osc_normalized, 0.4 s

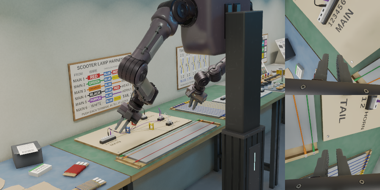R 358 -197 887, 50 -17 -85, 86 22 46, 15. L 358 322 891, 42 42 -80, -64 -50 -59, 15. Base. Camera -939 1242 1442, 75 -62 -24, -65 -76 -5

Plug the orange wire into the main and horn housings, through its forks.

[-0.154, -0.125, -0.181, -0.386, 0.189, -0.151, 0.73, -0.180, 0.073, -0.039, 0.266, 0.310, -0.174, 0.73, 0.000, 0.000, 0.000]
